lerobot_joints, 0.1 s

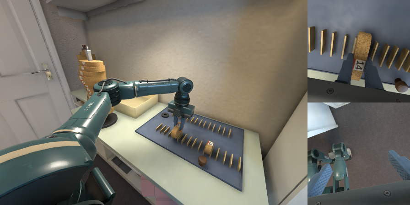R joints 0 106 29 120 -60 106 -141, 301 -358 222, 0 0 -100, 0 -100 0, 110. L joints 99 48 -95 87 96 -92 44, 516 272 80, -1 0 -100, 9 -100 0, 21. Torso joints 249. Base. Head 42 26. Camera 98 61 428, 67 60 -44, 67 -74 0
{"right_j1.pos": 0.2, "right_j2.pos": 106.0, "right_j3.pos": 29.4, "right_j4.pos": 120.5, "right_j5.pos": -60.2, "right_j6.pos": 105.7, "right_j7.pos": -141.1, "right_grip.pos": 100, "left_j1.pos": 98.9, "left_j2.pos": 47.5, "left_j3.pos": -95.2, "left_j4.pos": 86.5, "left_j5.pos": 96.2, "left_j6.pos": -92.1, "left_j7.pos": 44.2, "left_grip.pos": 19, "t1.pos": 249.0, "forward.pos": 0.0, "left.pos": 0.0, "turn_left.pos": 0.0, "pan.pos": 42.0, "tilt.pos": 26.0}

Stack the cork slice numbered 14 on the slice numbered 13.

{"right_j1.pos": 0.3, "right_j2.pos": 106.0, "right_j3.pos": 29.5, "right_j4.pos": 120.5, "right_j5.pos": -60.2, "right_j6.pos": 105.8, "right_j7.pos": -141.0, "right_grip.pos": 100, "left_j1.pos": 102.4, "left_j2.pos": 51.1, "left_j3.pos": -92.1, "left_j4.pos": 88.8, "left_j5.pos": 97.7, "left_j6.pos": -94.6, "left_j7.pos": 46.1, "left_grip.pos": 15, "t1.pos": 249.0, "forward.pos": 0.0, "left.pos": 0.0, "turn_left.pos": 0.0, "pan.pos": 41.9, "tilt.pos": 26.0}
